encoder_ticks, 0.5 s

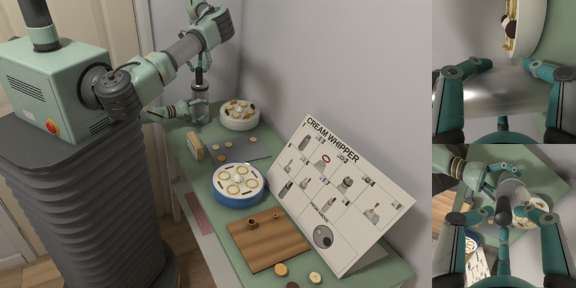R joints 106 16 -106 71 -104 102 -126, 586 -85 280, 0 0 -100, 83 -55 0, 39, tips 0 -27 147, 23 13 147, -24 14 147. L joints 22 4 -48 85 -31 -25 93, 598 -97 88, 86 -50 -10, -33 -40 -86, 77, tips 0 42 145, 30 -12 144, -55 -36 146. Torso joints 469. Base. Camera -393 -762 813, 67 40 -62, 52 -85 1
3256,2225,843,2857,869,3209,619,39,0,-27,147,23,13,147,-24,14,147,2295,2093,1500,3011,1692,1766,3104,77,0,42,145,30,-12,144,-55,-36,146,469,0,0,2048

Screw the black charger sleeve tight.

3254,2226,847,2858,866,3212,706,19,0,-16,144,11,6,143,-13,8,143,2294,2092,1502,3010,1687,1769,3105,62,-1,31,143,2,-15,135,-8,-9,137,469,0,0,2048
